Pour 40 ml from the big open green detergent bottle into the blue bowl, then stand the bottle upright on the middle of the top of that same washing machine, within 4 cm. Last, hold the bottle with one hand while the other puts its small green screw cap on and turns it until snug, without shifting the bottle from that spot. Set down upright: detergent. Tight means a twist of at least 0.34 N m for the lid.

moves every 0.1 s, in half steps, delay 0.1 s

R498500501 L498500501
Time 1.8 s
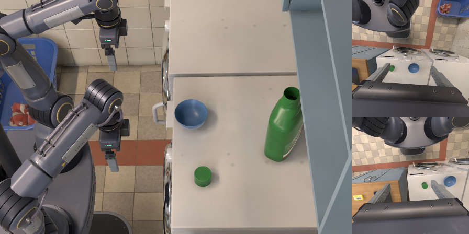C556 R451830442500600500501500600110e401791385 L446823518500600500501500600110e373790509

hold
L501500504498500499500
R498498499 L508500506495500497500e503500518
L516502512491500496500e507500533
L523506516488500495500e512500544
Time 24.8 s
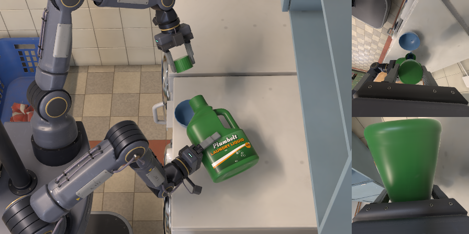C556 R520904493577499564491599513090e457829447 L494874546527583451587500549057e412790548

hold
hold
hold
hold
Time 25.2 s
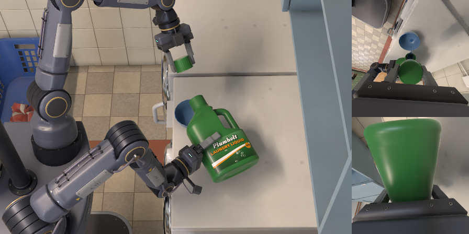C556 R520904493577499564491599513090e457829447 L494874546527583451587500549057e412790548

hold
hold
hold
hold
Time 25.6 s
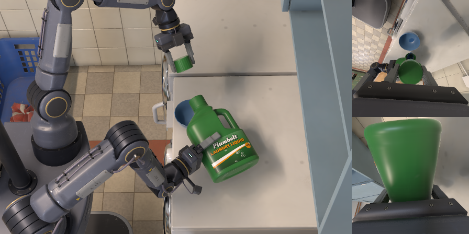C556 R520904493577499564491599513090e457829447 L494874546527583451587500549057e412790548

hold
R498486499500500494500
hold
hold
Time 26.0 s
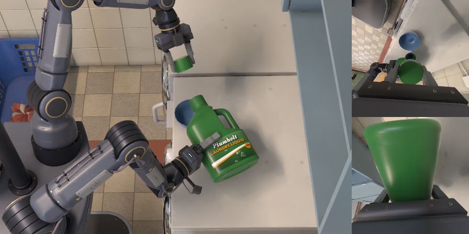C556 R520904493577499564491599512090e457829447 L494874546527583451587500549057e412790548

hold
hold
hold
hold
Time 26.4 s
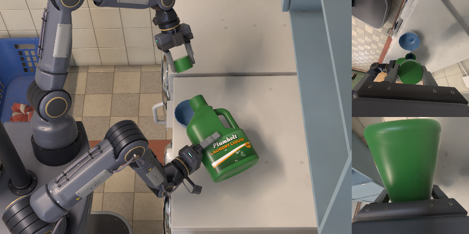C556 R520904493577499564491599512090e456829447 L494874546527583451587500549057e412790548

R498486499
hold
hold
hold
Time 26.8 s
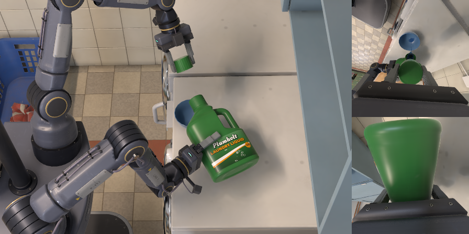C556 R520904493577499564491599512090e456828447 L494874546527583451587500549057e412790548

hold
hold
R499488498500500494500
hold
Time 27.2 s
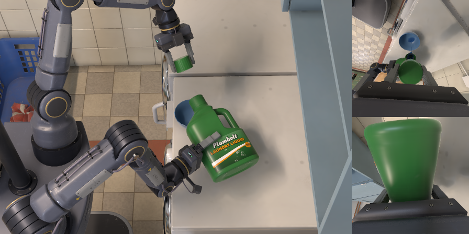C556 R520904493577499564491599512090e456828447 L494874546527583451587500549057e412790548

hold
hold
hold
hold
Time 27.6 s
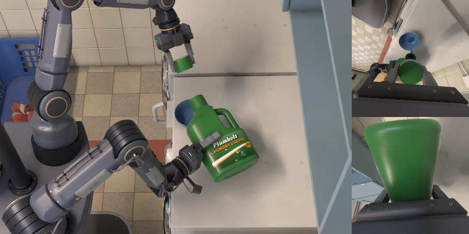C556 R520904493577499564491599512090e456828447 L494874546527583451587500549057e412790548

hold
hold
hold
hold
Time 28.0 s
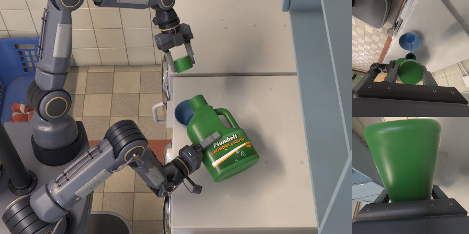C556 R520904493577499564491599512090e456828447 L494874546527583451587500549057e412790548

hold
hold
hold
hold
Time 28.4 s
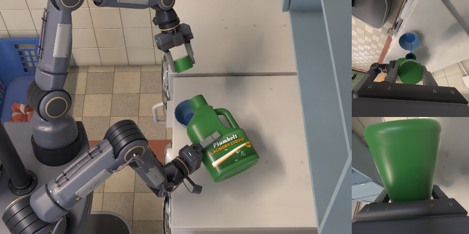C556 R520904493577499564491599512090e456828447 L494874546527583451587500549057e412790548

hold
hold
hold
hold
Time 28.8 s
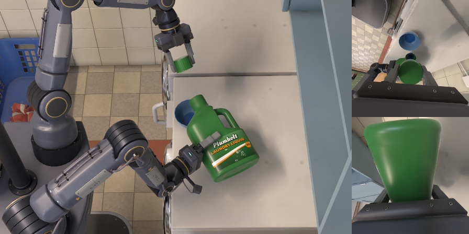C556 R520904493577499564491599512090e456828447 L494874546527583451587500549057e412790548

hold
hold
hold
hold
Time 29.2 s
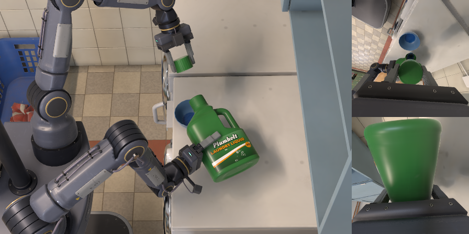C556 R520904493577499564491599512090e456828447 L494874546527583451587500549057e412790548

R498486499500500492500
hold
R498488499502500493500
hold
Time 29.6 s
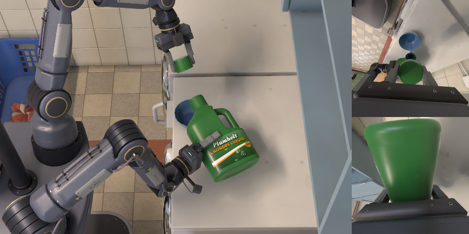C556 R520903493577499564493599511090e456828447 L494874546527583451587500549057e412790548

hold
hold
hold
hold
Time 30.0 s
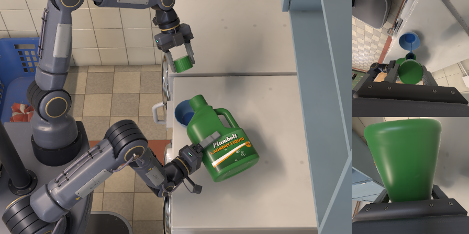C556 R520904493577499564492599511090e456828447 L494874546527583451587500549057e412790548

hold
hold
hold
hold
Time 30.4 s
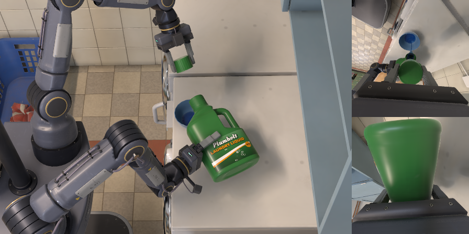C556 R520903493577499564492599511090e456828447 L494874546527583451587500549057e412790548

hold
hold
hold
hold
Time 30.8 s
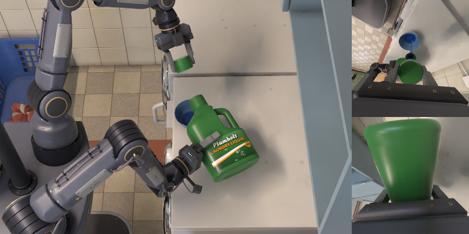C556 R520903493577499564492599511090e456828447 L494874546527583451587500549057e412790548

hold
hold
R498492499503500497500
R498504499511500503500
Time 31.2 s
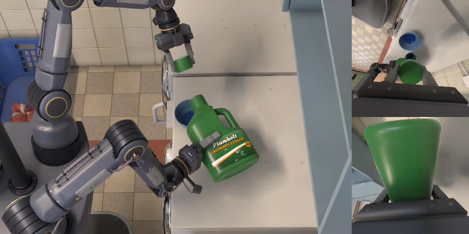C556 R520903493577499564492599511090e456828447 L494874546527583451587500549057e412790548

R498518499517500508500
R497514497514500504500
hold
hold
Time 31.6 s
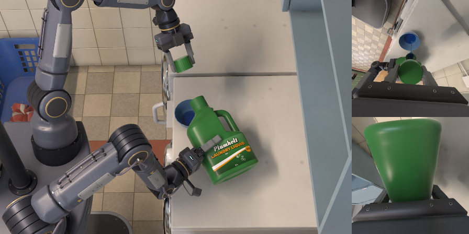C556 R520908493577499564485597519090e459832446 L494874546527583452587500549057e412790548

hold
hold
hold
hold
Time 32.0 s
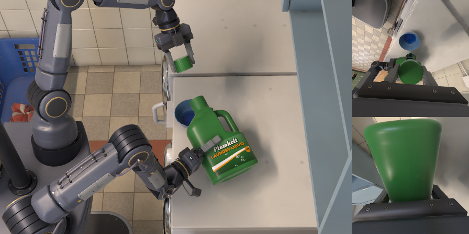C556 R520908493577499564485597520090e459832446 L494874546527583452587500549057e412790548

hold
hold
hold
hold
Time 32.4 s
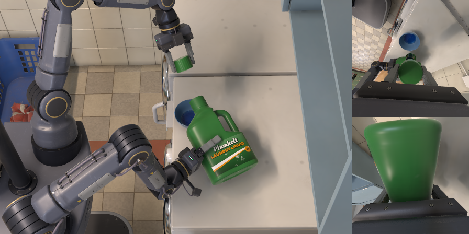C556 R520908493577499564485597520090e459832446 L494874546527583451587500549057e412790548

hold
hold
hold
hold
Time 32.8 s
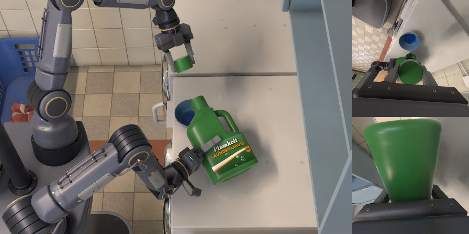C556 R520908493577499564485597520090e459832446 L494874546527583451587500549057e412790548

hold
hold
R498486499498500492500
R498482499497500490500
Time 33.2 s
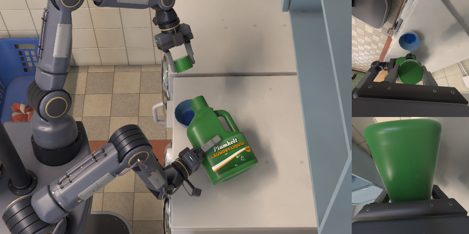C556 R520908493577499564485597520090e459832446 L494874546527583451587500549057e412790548

R499480498497500488500
R499480498495500489500
R498478499495500489500
R498478499495500491500
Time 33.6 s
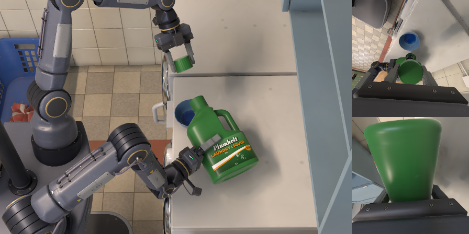C556 R520906493577499564488598516090e458831446 L494874546527583451587500549057e412790548

R497482497495500491500
R497484497
R498486499
hold
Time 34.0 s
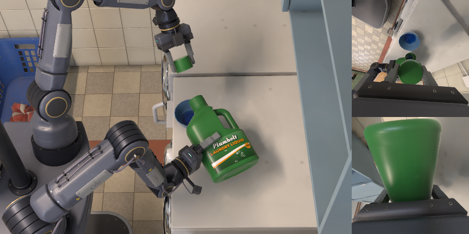C556 R520904493577499564491599512090e457829447 L494874546527583451587500549057e412790548

hold
hold
hold
R499486498500500492500
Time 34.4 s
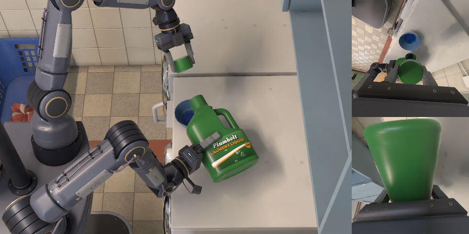C556 R520904493577499564491599513090e457829447 L494874546527583451587500549057e412790548

R499484498
R498484499500500492500
hold
hold
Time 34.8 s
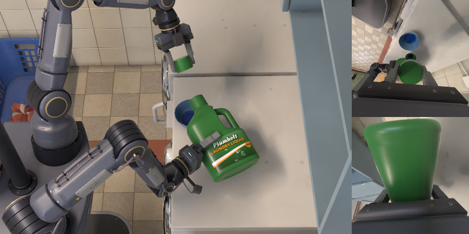C556 R520903493577499564492599512090e456828447 L494874546527583451587500549057e412790548

R498488499
hold
hold
hold
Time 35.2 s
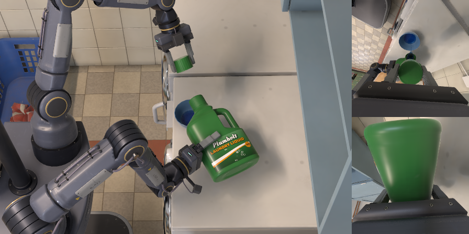C556 R520903493577499564492599511090e456828447 L494874546527583451587500549057e412790548

hold
hold
hold
R498504499511500501500
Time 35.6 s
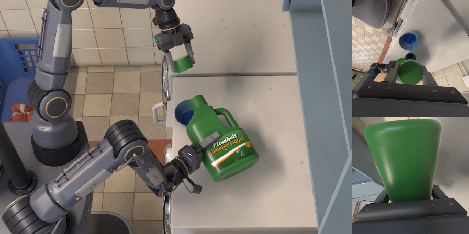C556 R520903493577499564492599511090e456828447 L494874546527583451587500549057e412790548

R498518499517500508500
R497516497512500507500
R498498499506500498500
hold
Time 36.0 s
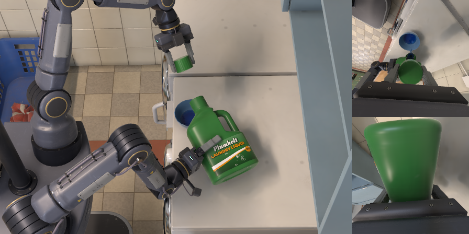C556 R520908493577499564485597519090e459832446 L494874546527583452587500549057e412790548

hold
hold
hold
hold
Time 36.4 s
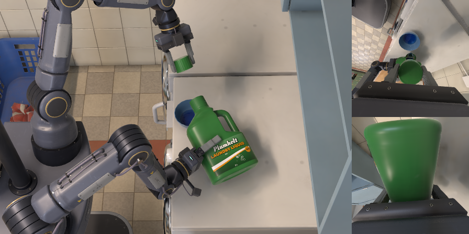C556 R520908493577499563486597520090e459832446 L494874546527583451587500549057e412790548

hold
hold
hold
hold
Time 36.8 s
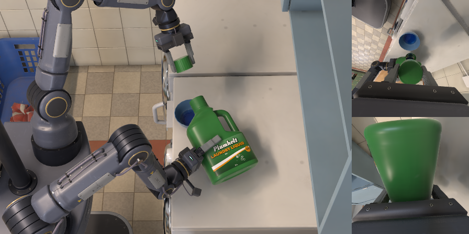C556 R520908493577499564486597519090e459832446 L494874546527583451587500549057e412790548

hold
hold
hold
hold
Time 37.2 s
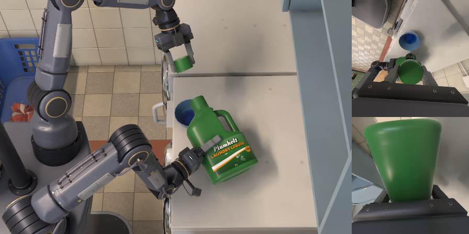C556 R520908493577499564486597519090e459832446 L494874546527583451587500549057e412790548

hold
hold
R498482499505500496500 L497498497489464522500
R496474499509500502500 L497498497477426544500
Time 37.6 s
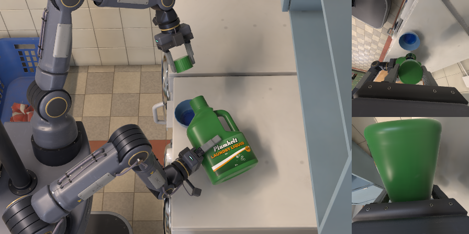C556 R520908493577499564486597519090e459832446 L494874546527583451587500549057e412790548

R494462502516498506500 L497496497473412551500
R493456504522498511500 L496496499471410552500
R496454507525500514500 L497498497470412550500
R501458510527500513500 L497498497471412552500
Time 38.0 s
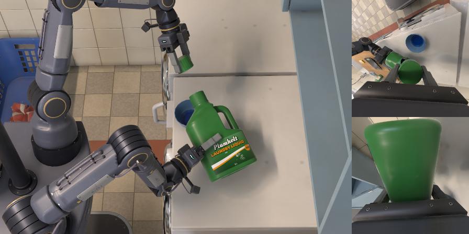C556 R519903494577499564477593530090e459828442 L494874546527583452538537585057e413789546

R511466511529500515500 L497498497471412552500
R524472510529502515500 L498498499471410552500
R529476513529502515500 L498498499471410554500
R531476514529502515500 L497496497471410554500
